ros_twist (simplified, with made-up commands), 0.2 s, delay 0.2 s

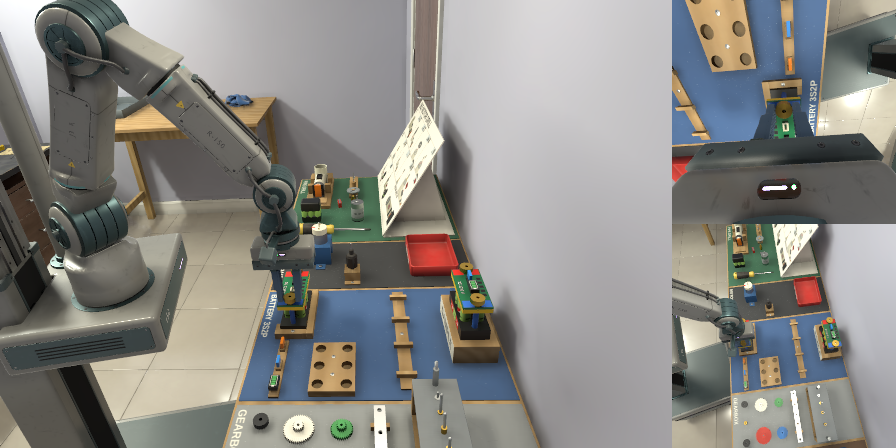R 428 -139 93, 0 0 -100, -98 20 0, 24. Base. Camera 439 -854 623, 11 87 -48, 99 -16 -6

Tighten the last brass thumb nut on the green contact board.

twist: {linear: {x: 0.000, y: 0.000, z: 0.000}, angular: {x: 0.00, y: 0.00, z: -2.18}}
gripper: {position: 0.013}
cmd_vel: {linear: {x: 0.000, y: 0.000}, angular: {z: 0.00}}
